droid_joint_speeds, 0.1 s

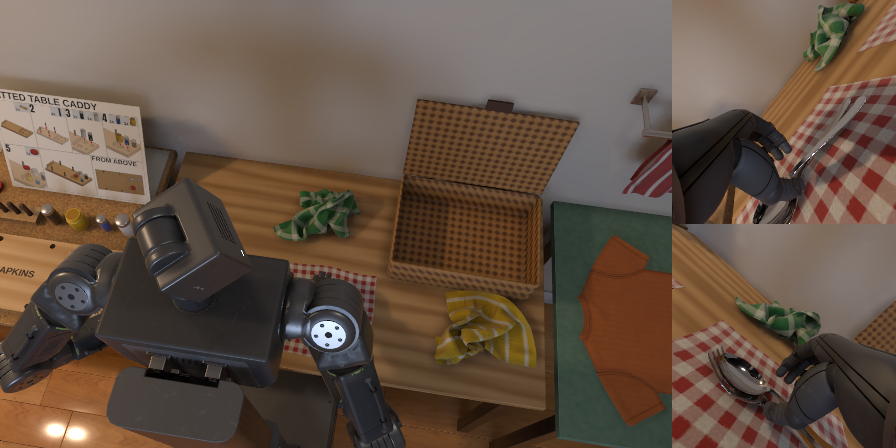R joints -35 23 -27 113 -50 -31 67, 290 -137 31, 30 7 -95, 95 4 31, 30, tips 13 18 104, 18 61 106, 4 61 105, -10 61 102, -23 63 92. L joints -34 39 -31 115 -52 -31 74, 281 190 30, 32 1 -95, -92 25 -31, 30, tips 12 -18 104, 17 -60 105, 3 -61 105, -10 -61 102, -23 -63 92. Torso joints 855. Base. Camera -208 -252 1420, 45 6 -89, 15 -99 1

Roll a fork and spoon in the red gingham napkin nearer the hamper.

[0.02, 0.07, -0.05, 0.10, 0.15, -0.12, -0.10, 0.62, 0.000, 0.000, 0.000, 0.000, 0.000, 0.000, 0.000, 0.000, 0.000, 0.000, 0.000, 0.000, 0.000, 0.000, 0.000, 0.01, 0.06, -0.03, 0.10, 0.16, -0.11, -0.08, 0.63, 0.000, 0.000, 0.000, 0.000, 0.000, 0.000, 0.000, 0.000, 0.000, 0.000, 0.000, 0.000, 0.000, 0.000, 0.000, 0.000, 0.000, 0.000, 0.00]
